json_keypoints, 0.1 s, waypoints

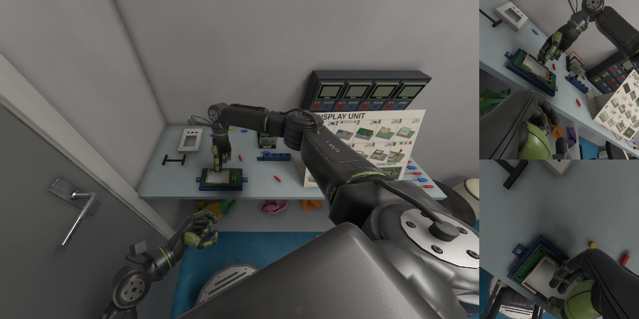R 493 -121 68, -75 34 -57, 53 -21 -82, 11, tips 15 34 125, 24 60 126, 6 60 126, -10 41 64, -21 39 58. L 258 -45 116, -27 -94 -19, -94 22 25, 10, tips 17 -29 106, 18 -65 108, 6 -43 74, -10 -40 66, -21 -39 60. Base. Head -25 49. Camera 92 -33 597, 59 -27 -76, -42 -91 0
{"right": {"points": [582.8, -161.8, 136.4, 485.0, -117.4, 80.8, 501.2, -123.7, 55.7], "thumb": [15.1, 34.2, 124.6], "index": [24.1, 59.8, 125.6], "middle": [6.0, 59.7, 125.5], "ring": [-10.3, 41.0, 64.0], "little": [-21.1, 39.0, 58.0]}, "left": {"points": [290.6, 68.3, 138.4, 244.0, -41.7, 119.5, 272.1, -48.3, 112.2], "thumb": [17.3, -29.2, 106.5], "index": [17.5, -64.6, 107.9], "middle": [6.2, -43.4, 74.3], "ring": [-9.6, -40.4, 65.9], "little": [-21.4, -39.3, 59.7]}, "base": [0.0, 0.0, 0.000], "head": [-0.436, 0.864]}

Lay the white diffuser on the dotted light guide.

{"right": {"points": [582.9, -161.8, 136.4, 484.1, -117.0, 82.3, 502.2, -124.1, 54.1], "thumb": [15.2, 31.9, 124.7], "index": [24.3, 60.7, 125.8], "middle": [5.9, 60.8, 125.7], "ring": [-10.4, 41.4, 64.2], "little": [-20.7, 38.8, 59.0]}, "left": {"points": [290.7, 68.8, 138.4, 244.0, -41.2, 119.5, 272.3, -47.8, 112.2], "thumb": [17.3, -29.0, 106.6], "index": [18.0, -64.4, 107.5], "middle": [6.3, -43.8, 73.2], "ring": [-9.6, -40.8, 66.0], "little": [-21.6, -39.5, 59.2]}, "base": [0.0, -0.5, 0.000], "head": [-0.418, 0.861]}
